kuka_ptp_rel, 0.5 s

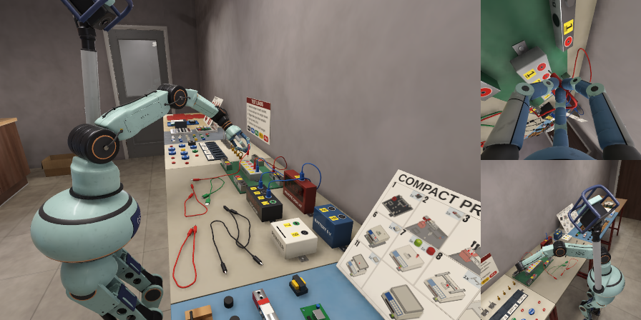R joints -42 59 52 -54 70 109, 613 330 112, 51 -49 -70, 51 -49 71, 6, tips 0 -12 147, 9 5 145, -9 4 145. Torso joints 287. Base. Camera 236 -915 499, 25 91 -33, 96 -27 -1

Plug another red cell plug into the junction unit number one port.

PTP_REL {A1 -0.34, A2 1.23, A3 1.57, A4 -2.06, A5 0.04, A6 2.92}
GRIP(0.0)
